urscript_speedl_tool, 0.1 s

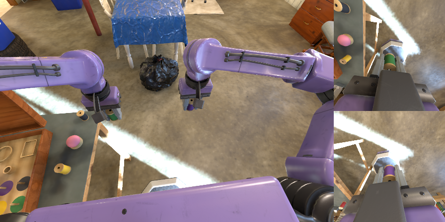R 87 421 294, 0 100 0, 99 0 12, 30. L -190 420 250, 0 100 0, 99 0 12, 30. Base. Camera 583, 0 84 54, 100 0 0

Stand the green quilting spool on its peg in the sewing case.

speedl(in_tool([0.000, 0.000, 0.000, 0.00, 0.00, 0.00]), a=5) # right
rq_move(186) # right
speedl(in_tool([0.000, 0.000, 0.000, 0.00, 0.00, 0.00]), a=5) # left
rq_move(186) # left
set_base([0.239, 0.001, 0.09])
